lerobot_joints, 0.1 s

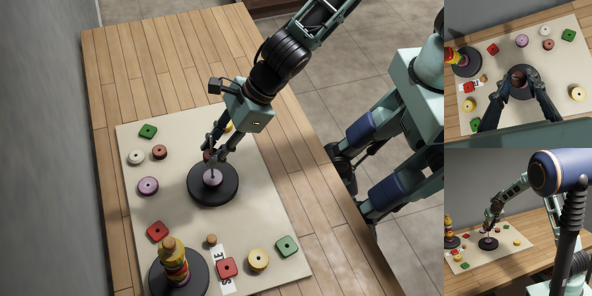R joints -10 29 10 104 -26 20 29, 629 174 153, 49 9 -87, 18 -98 0, 35. Torso joints 393. Base. Camera 660 650 844, -6 -57 -82, -99 11 0
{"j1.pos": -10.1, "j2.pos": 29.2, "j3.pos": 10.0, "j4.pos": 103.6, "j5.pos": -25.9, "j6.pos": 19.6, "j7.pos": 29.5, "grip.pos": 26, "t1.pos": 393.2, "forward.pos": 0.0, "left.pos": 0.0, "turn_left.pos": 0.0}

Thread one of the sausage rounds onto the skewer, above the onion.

{"j1.pos": -13.8, "j2.pos": 33.3, "j3.pos": 5.3, "j4.pos": 104.9, "j5.pos": -28.1, "j6.pos": 13.7, "j7.pos": 32.8, "grip.pos": 25, "t1.pos": 393.2, "forward.pos": -0.2, "left.pos": -0.2, "turn_left.pos": 0.0}
